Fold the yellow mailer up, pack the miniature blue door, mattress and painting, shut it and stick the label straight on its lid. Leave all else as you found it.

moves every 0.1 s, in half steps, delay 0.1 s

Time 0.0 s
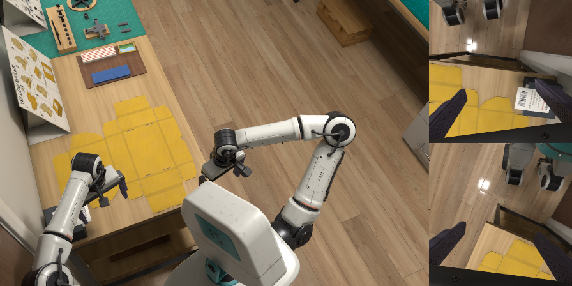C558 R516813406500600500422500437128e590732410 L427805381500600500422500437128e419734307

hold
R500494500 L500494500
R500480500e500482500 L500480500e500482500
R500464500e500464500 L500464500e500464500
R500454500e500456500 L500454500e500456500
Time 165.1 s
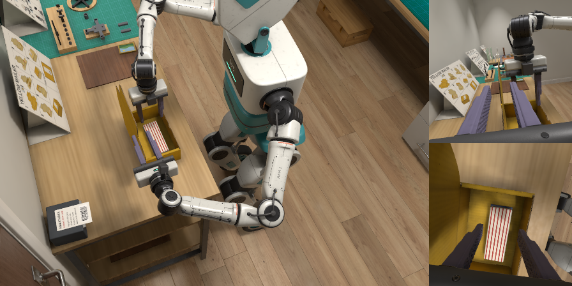C558 R451829488499600499591501541065e453755560 L450791439460509591592500540036e551799377

R461498619e515498610
R461500619502500500505e521506607
R461502619502502500500e528510602
R461504619502504498513
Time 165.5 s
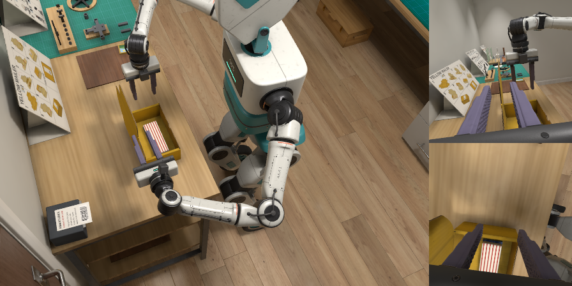C558 R442829514499600499591501541065e457755585 L450791439460509591592500540036e551799377

R459508619502504498500
R459512619502504500522
R459512617502506500500
R459512617502506500508e546516564
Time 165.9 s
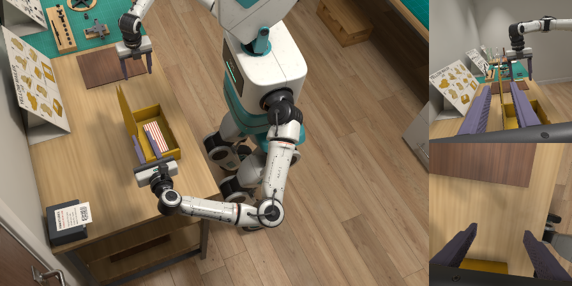C558 R433830540500600500593500538087e465760606 L450791439460509591592500540036e551799377

R459514617502506500500e546512556
R459514617502506500507e545514550
R459514617502506500500
R457514617502506500500
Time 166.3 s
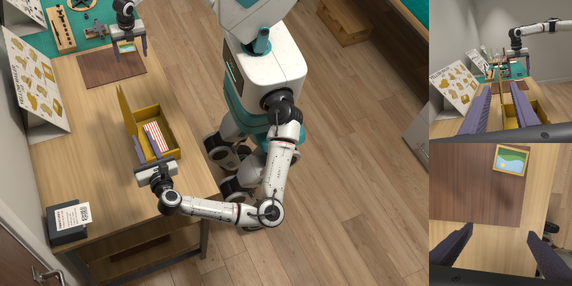C558 R424833566500600500594500533102e476763619 L450791439460509591592500540036e551799377

R457514617502506502500
R461520613500506502500
R469548590
R476570563502502500500
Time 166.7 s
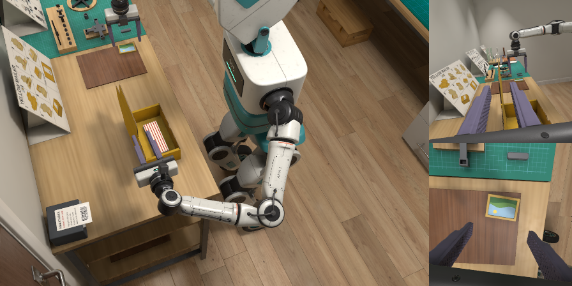C558 R416837589500600499595500530102e482767625 L450791439460509591592500540036e551799377

R487550532
R497516508
hold
hold
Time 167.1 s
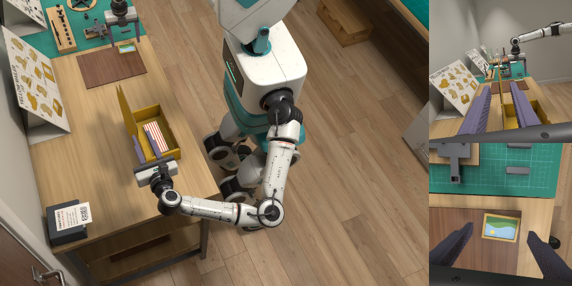C558 R413847598500600500596500529102e482770625 L450791439460509591592500540036e551799377

hold
hold
R498522500
R498544498500502500500e491502492
R500544498
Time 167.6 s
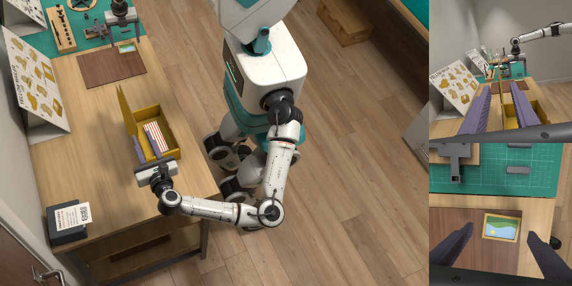C558 R413848598500600500596500529102e482770625 L450791439460509591592500540036e551799377

R498528500
R500514502
R500504500
hold
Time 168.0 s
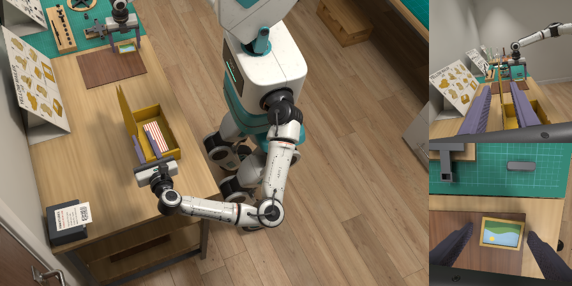C558 R413855597500600500596500528102e481771624 L450791439460509591592500540036e551799377

R500500500500500500465
hold
hold
hold
hold
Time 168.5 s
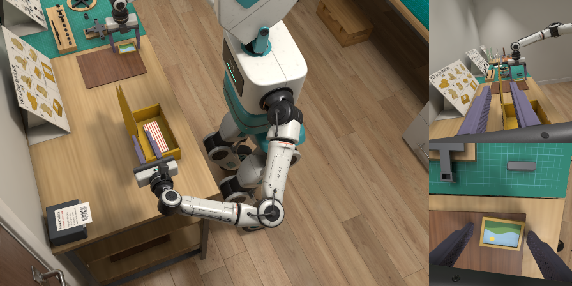C558 R413855597500600500596500528100e481771624 L450791439460509591592500540036e551799377

hold
hold
hold
R500448500
R500398498500506500500
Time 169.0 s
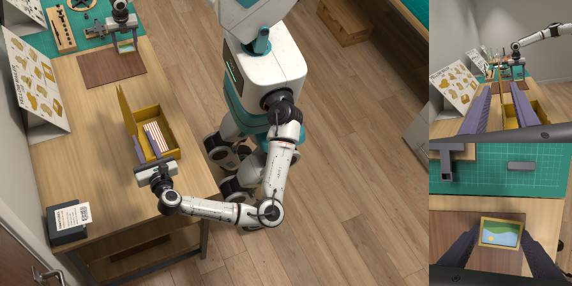C558 R413854597500600500596499528075e481771624 L450791439460509591592500540036e551799377

R506382489500526500500
R513396472500546500500
R522432437500556498490e495476493
R534470404500558498500
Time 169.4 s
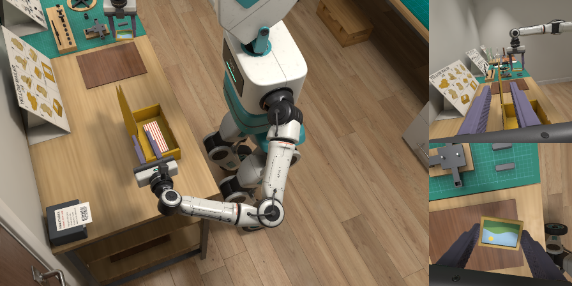C558 R415831593499600500600501504075e483767626 L450791439460509591592500540036e551799377

R538492391500558498500
R540500389498558500500
R540500387498556500500
R540500387498556500500e462478459
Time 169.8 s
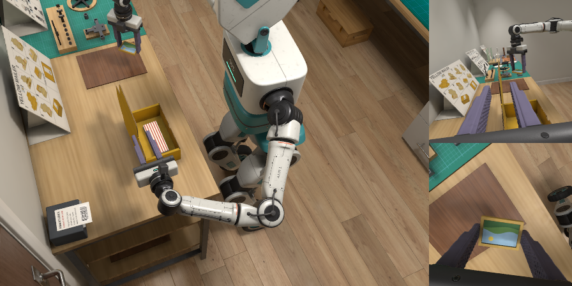C558 R423829569499600501592501460075e478764621 L450791439460509591592500540036e551799377

R540502387498558500500
R539500387496558499500
R540500389496558497500
R540500389498556500500e457478430
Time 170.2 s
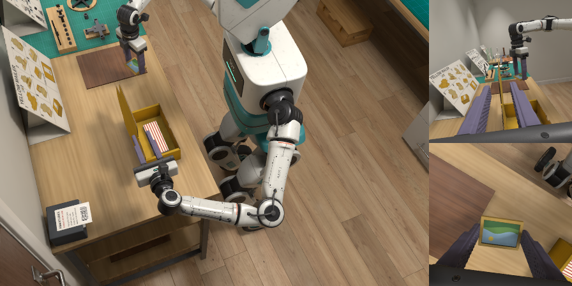C558 R431829547499600501570501429075e469760611 L450791439460509591592500540036e551799377

R540500389498544500500e458476420
R538500389498530500500e461484417
R536502388498516500500e466484411
R536502388
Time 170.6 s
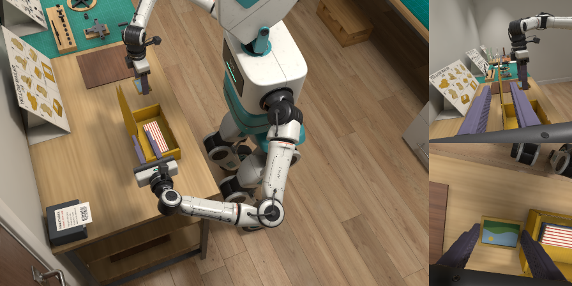C558 R441829519500600501542501409075e460755594 L450791439460509591592500540036e551799377

R538500389
R538502389
R538502389e491498395
R536506390e499498394
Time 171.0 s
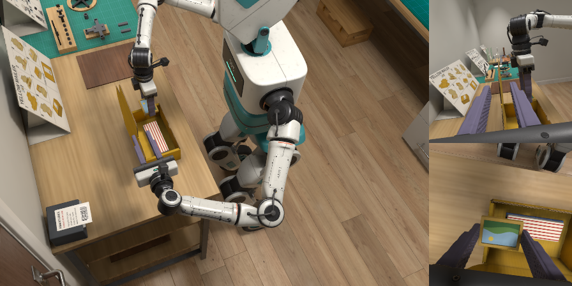C558 R448829497500600501541501409075e454753571 L450791439460509591592500540036e551799377

R532526404e502510409
R526546427e503522430
R512534461
R502512490
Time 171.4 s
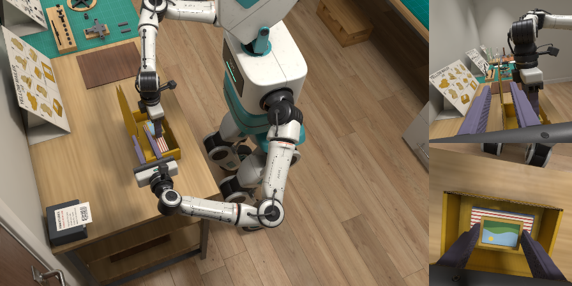C558 R456836475500600501541501409075e455755550 L450791439460509591592500540036e551799377

hold
hold
R500500500
hold
R500520500
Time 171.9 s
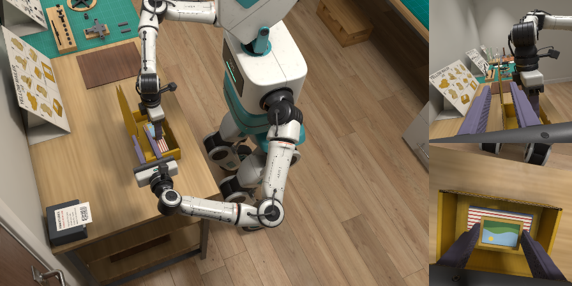C558 R456836475500600500541500409075e455756549 L450791439460509591592500540036e551799377

R502558502
R502570502
R502550500
R500524500500500500510
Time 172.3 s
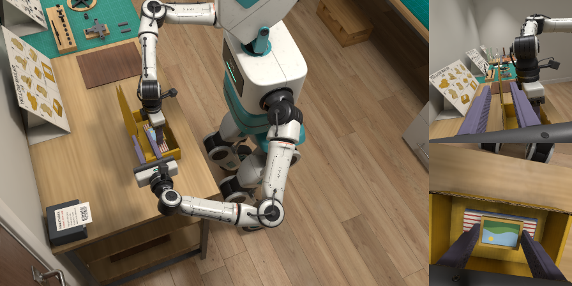C558 R456846475500600500541500409075e454762548 L450791439460509591592500540036e551799377

R500508500
hold
hold
hold
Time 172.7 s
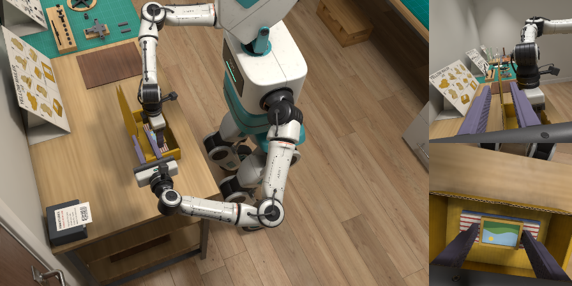C558 R456849475500600500541500409085e454763548 L450791439460509591592500540036e551799377

hold
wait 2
R500470500
R500440500e505462509
R500430500
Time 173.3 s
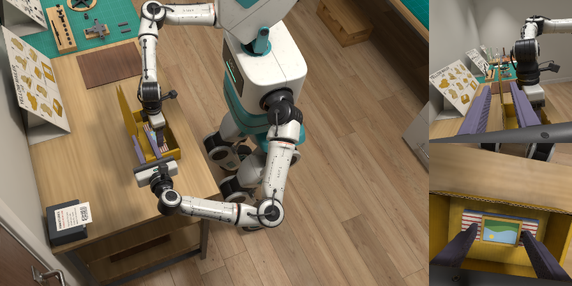C558 R456845475500600500541500409085e454762548 L450791439460509591592500540036e551799377

R499434504498500500497
R495438517490492498500
R491446533482484497500
R486462548474476498500
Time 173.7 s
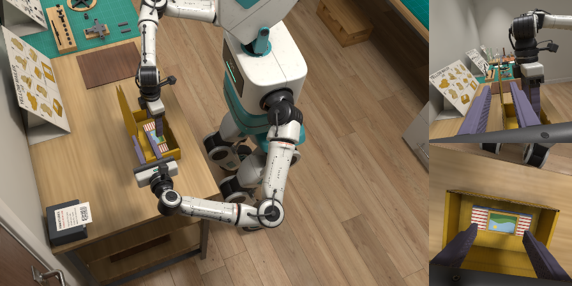C558 R455830478500600495545495411083e454755553 L450791439460509591592500540036e551799377

R484478560470470499474
R481488566467470501500e514528638
R481488566465470502482e529532636
R482486564465470504500
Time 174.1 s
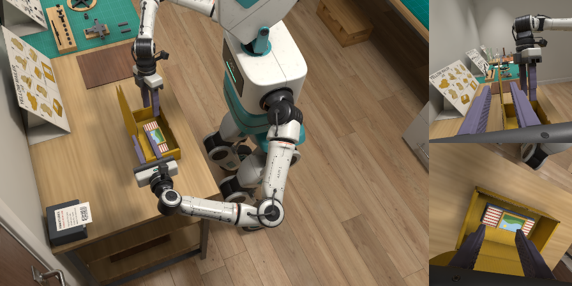C558 R452825491503596471563476426046e455758581 L450791439460509591592500540036e551799377

R482488564465470506487
R478486563466472509500
R474484561466472511500
R470482558464472512500
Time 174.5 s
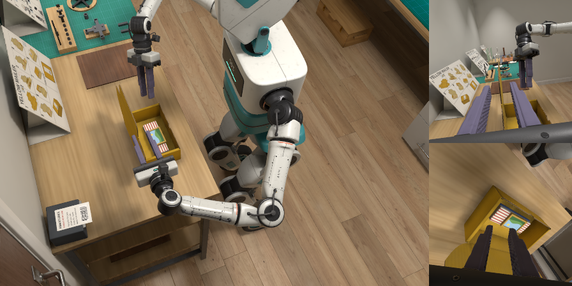C558 R447822505507585447579463451030e466767609 L450791439460509591592500540036e551799377

R467480555463474514500
R461478552465476517500
R456478546465478519500
R447482528462480520500
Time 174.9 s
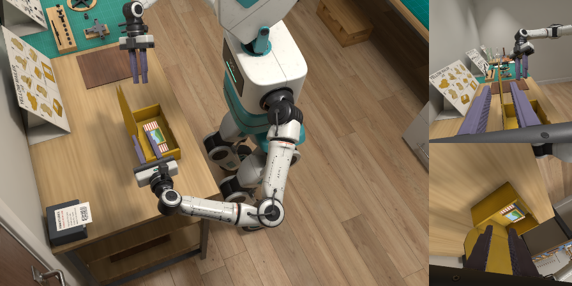C558 R440818516510570429589462475030e479774623 L450791439460509591592500540036e551799377

R438488508462482522500
R435494488464482523500
R437500474464484525500e467528468
R438502470461488526500e464536462
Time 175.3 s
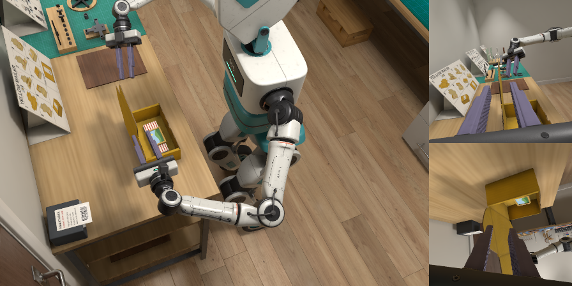C558 R426815518513546412597475501030e479779622 L450791439460509591592500540036e551799377

R436500471461490526500e467556454
R438500472464492525500e463568441
R438500470468494521500e466568432
R438500470482498513500e463552425
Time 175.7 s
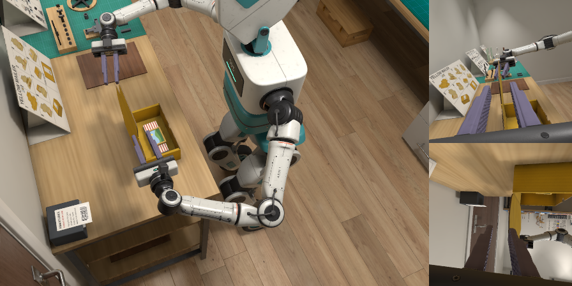C558 R413815512514525404599493512030e471790611 L450791439460509591592500540036e551799377

R442502472495500505500e465528428
R464500484e479510456
R487500494
hold
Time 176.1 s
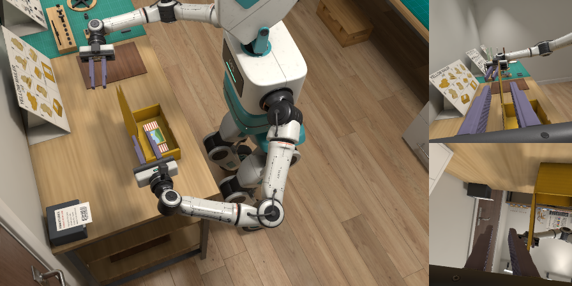C558 R402815507514517403599500514030e464798597 L450791439460509591592500540036e551799377

hold
L488500526502500500500
L475500553
L472500562500498500500
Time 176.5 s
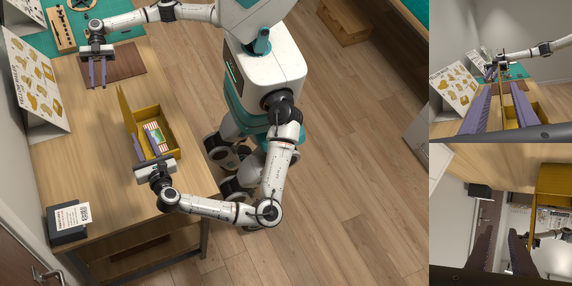C558 R402815507514518403599500514030e463798597 L448791443460508591592500540036e550799377

L475498557
L484498534
hold
hold
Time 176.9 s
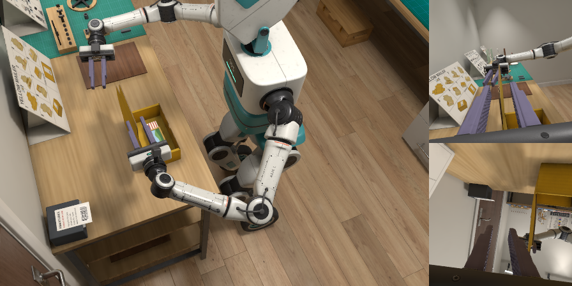C558 R402815507514518403599500514030e464798597 L444790453459508591591500541036e544801380

L500502498500498500464
hold
hold
hold
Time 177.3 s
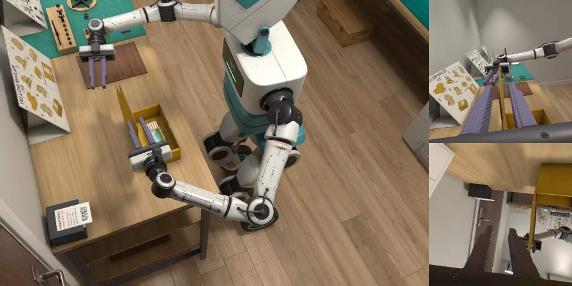C558 R402815507514518403599500514030e464798597 L444791453459508591591500542019e544801380

hold
hold
R503500494
R516500462e503518492 L494502497
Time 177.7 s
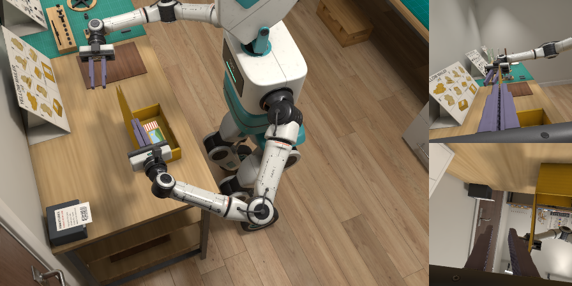C558 R402815507514518403599500514030e464798597 L444791453459508591591500542002e544802380

R531500436500498500510e508534485 L488502496
R549500459500494500500 L485504494
R563500498500488500530 L485506494
R562500504498482500500
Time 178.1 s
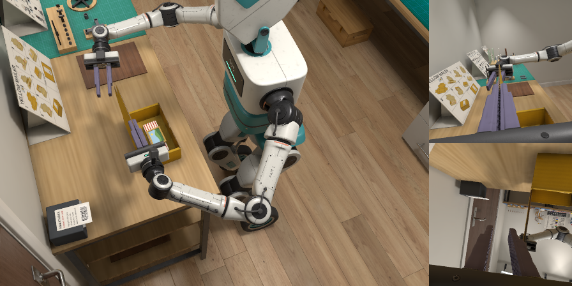C558 R410815498517518403598500517032e465803596 L441790451459508591591500541002e542801380

R557500483498478500533
R553500460500476500500
R545500448500476500511
R534502443500480498500
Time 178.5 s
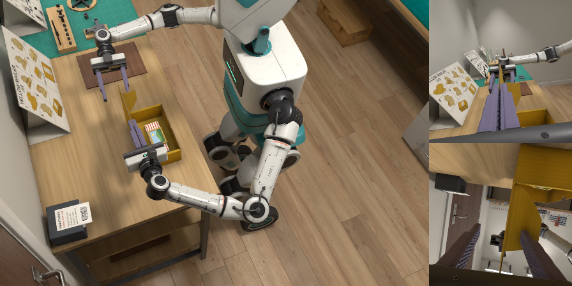C558 R422815494532517407595501532084e466804596 L441790452461508592592500539002e541801381

R526502441500484500475e477496452
R517500456
R510498473500498500460 L498506500500498500500
R510500489500500500460
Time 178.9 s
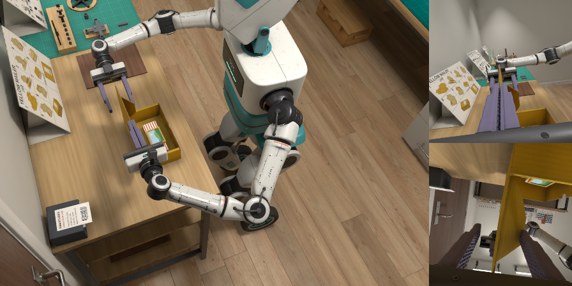C558 R427815483541517410591500541062e462804586 L441790451459508591591500542002e541802381

R509502497500500500460
R504500501500500500467
hold
hold
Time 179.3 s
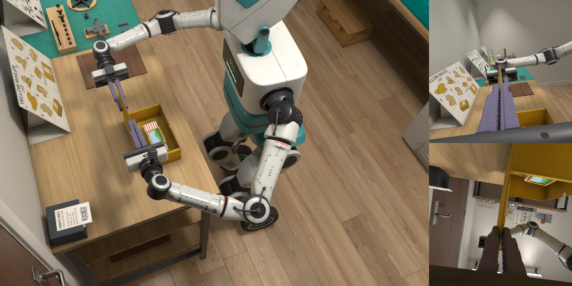C558 R429815483541517410591500542008e462805586 L441790452460508591591500541002e541802381

hold
hold
L504506501491498519500
L511506506482498538500e523506496
L519510509478496551500e531510495
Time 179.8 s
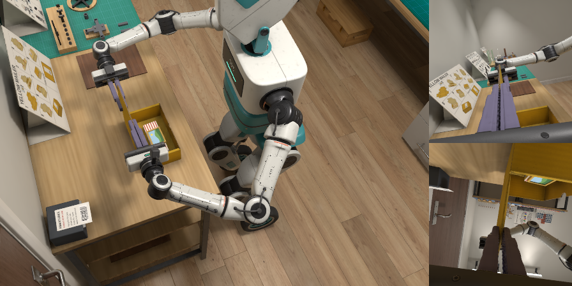C558 R428815483541517410591500542007e462805587 L442791452459508591591510540002e542802381

L523514510472496562500
L524520512466498575500
L522528512462498583500
L521534509462498585500
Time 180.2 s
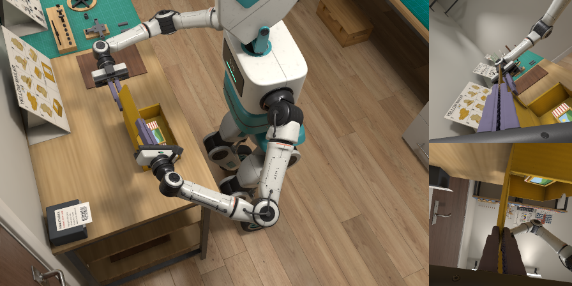C558 R428815483541517410591501542007e462804586 L448793455455506589573560533002e549806380

L517538509462496583500
L509540506462496583500
L504542503462496583500e521550532
L496544499462496583500
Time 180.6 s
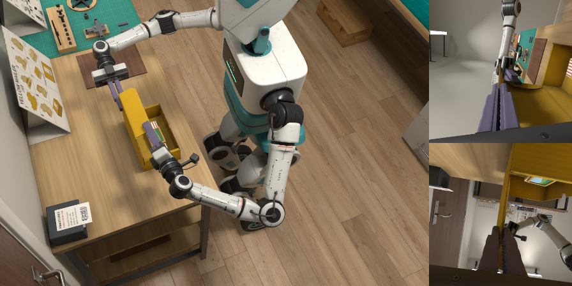C558 R428815483541517410591501541007e462804586 L452800456452501588520598509002e556817385

L492542499463496581500
L486538496466494575500
L485534495470494570500
L483528493474496561500
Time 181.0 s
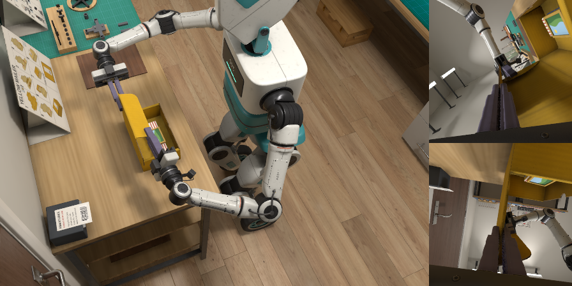C558 R428815483541517410591501541007e462805587 L451808456453496588461591483002e556828394

L483520493480496547518
L493506495494496515500
L507492493509496483500e519490483
L522480475515496472500
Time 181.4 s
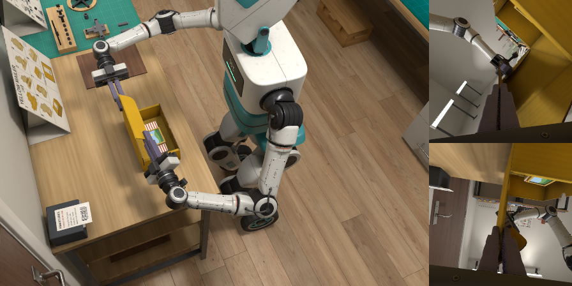C558 R428815482541517410591501541007e462805587 L450811455454495589442577475002e554832400

L532474452512496478500
L536474427503496496500
L539480407494494515520
R490500515 L534506416481492527500
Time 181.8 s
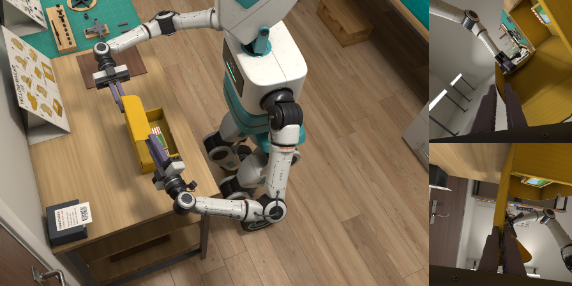C558 R429815482541517410591501542007e462805586 L456807445452495588450584478022e560828394

L515526434470490534500
L504534440466490537500
L497534441464490537504
L485534445464490535500
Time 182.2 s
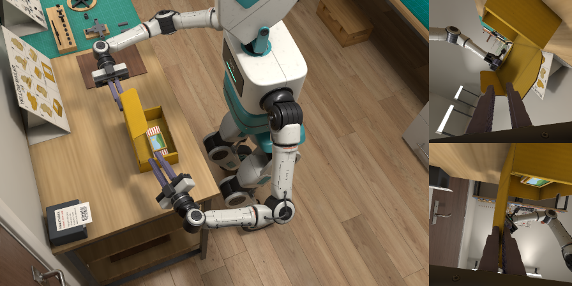C558 R429815483541517410591501542007e462805587 L460812430447502585434561457026e566827393

L469534451462492534500e480496497
L453530462462494534500
L444528469460494532504
L442526472460494532500
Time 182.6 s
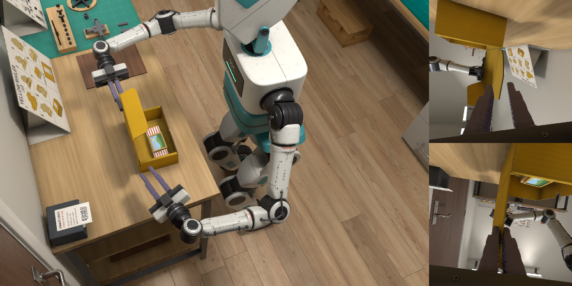C558 R429815483541517410591501542007e462805587 L453818421441509580425532442026e562827393

L445522475463494528500
L466514484477496517500
L488504496491498505500
hold
